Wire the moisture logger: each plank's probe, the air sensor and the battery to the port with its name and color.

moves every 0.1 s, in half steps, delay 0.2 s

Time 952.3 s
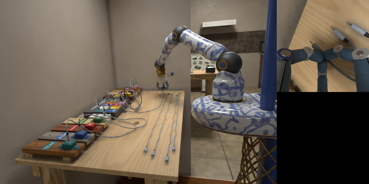C514 R546590635515584552481555418002t500492630i509504632m491504633e561492540

R470448469
R457438458
R441446444
R431460434t500501500i494498496m506498496
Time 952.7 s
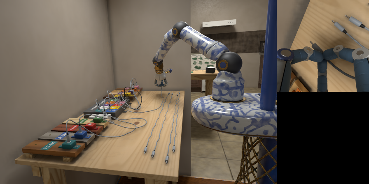C514 R539579628515584553481555419002t500492630i509504632m491504633e560485534

R423472425i493498496m507497496
R416482417497500499500i493497495m507497495
R412486415
R411486416i495498497m505498497
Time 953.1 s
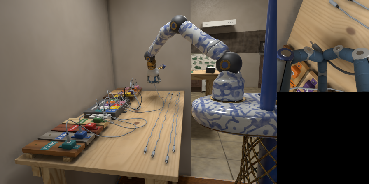C514 R525572615515584553481555419002t500493630i509504633m491504633e556480525

R411484416
R412484415e468500449
R417486419497502502500
R420486424493504504500
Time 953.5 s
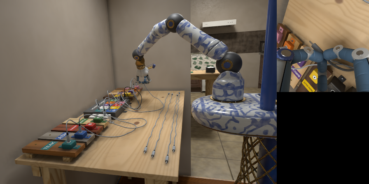C514 R505568596515584552481554418002t500493630i509504633m491504633e549479515

R428488433486508508500
R437488440480510514500
R442488446473512518500i493498496m507498496
R447488450470514520500t500502500i493497495m507497495
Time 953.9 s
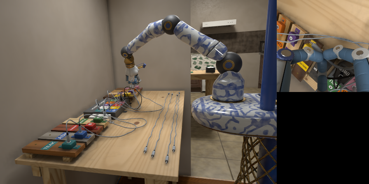C514 R489565580514588545475547416002t500493630i509504633m491504633e543482509

R450490455469516523500i492497495
R454490458466518525500m508497495
R457488463464520526500t500502499
R458490464462522527500
